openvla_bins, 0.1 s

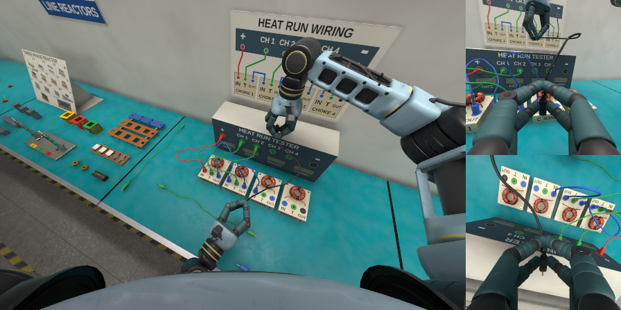R 150 -77 517, -1 63 78, -99 -11 7, 0, tips 19 -1 130, 19 8 131, -19 11 130, -19 -11 130. L 35 163 494, 61 -65 45, 79 45 -41, 0, tips 18 3 130, 19 -5 131, -19 -11 131, -19 10 130. Base. Head 0 53. Camera 629, 0 -60 -80

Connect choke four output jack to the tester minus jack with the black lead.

128 128 128 128 128 128 0 128 128 128 128 128 128 128 128 128 128 128 128 128 128 128 128 128 128 0 128 128 128 128 128 128 128 128 128 128 128 128 120 120 118 128 128
